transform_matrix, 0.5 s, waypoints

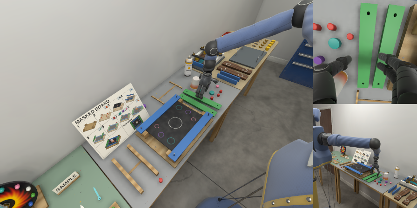R 574 -604 956, -1 1 -100, 11 99 1, 72, tips 0 -49 177, 15 46 178, -15 46 178. Base. Camera 375 257 1773, 41 -53 -74, -83 -55 -7
matrix: -0.994 0.109 -0.008 0.574 0.109 0.994 0.010 -0.604 0.009 0.009 -1.000 0.956; gripper: 0.072; thumb: 0.000 -0.049 0.177; index: 0.015 0.046 0.178; middle: -0.015 0.046 0.178
base: 0.000 0.000 0.000

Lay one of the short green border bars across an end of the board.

matrix: -0.993 0.117 0.009 0.574 0.117 0.993 0.011 -0.609 -0.007 0.012 -1.000 0.917; gripper: 0.053; thumb: 0.000 -0.036 0.176; index: 0.015 0.035 0.178; middle: -0.015 0.036 0.177
